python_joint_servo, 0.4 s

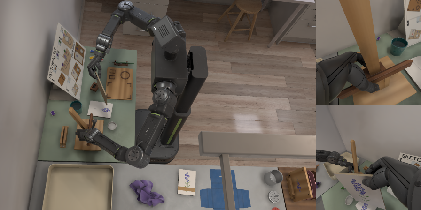R joints 68 48 -74 124 -106 42 -112, 423 11 330, -34 66 -67, 91 41 -5, 1, tips 13 30 104, 20 44 105, 5 44 105, -8 36 47, -18 35 43. L joints 54 67 -84 102 70 -32 50, 476 252 110, -19 -44 -88, -98 0 22, 58, tips 12 -4 105, 20 -74 105, 5 -75 105, -9 -34 55, -18 -33 50. Torso joints 811. Base. Camera 286 855 1712, -13 -44 -89, -99 1 14
right.servo_j([1.181, 0.845, -1.283, 2.168, -1.849, 0.739, -1.957])
right.gripper.move(0.001)
right.move_thumb(0.013, 0.030, 0.104)
right.move_index(0.020, 0.044, 0.105)
right.move_middle(0.005, 0.044, 0.105)
right.move_ring(-0.008, 0.036, 0.047)
right.move_little(-0.018, 0.035, 0.043)
left.servo_j([0.937, 1.174, -1.467, 1.784, 1.220, -0.566, 0.865])
left.gripper.move(0.058)
left.move_thumb(0.012, -0.004, 0.105)
left.move_index(0.020, -0.074, 0.105)
left.move_middle(0.005, -0.075, 0.105)
left.move_ring(-0.009, -0.034, 0.055)
left.move_little(-0.018, -0.033, 0.050)
torso.move(0.811)
base.move(0.000, 0.000, 0.000)

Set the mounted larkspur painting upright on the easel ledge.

right.servo_j([1.172, 0.778, -1.279, 2.164, -1.965, 0.766, -1.804])
right.gripper.move(0.000)
right.move_thumb(0.016, 0.045, 0.098)
right.move_index(0.018, 0.035, 0.101)
right.move_middle(0.004, 0.039, 0.103)
right.move_little(-0.018, 0.036, 0.043)
left.servo_j([1.023, 1.228, -1.419, 1.734, 1.498, -0.703, 0.593])
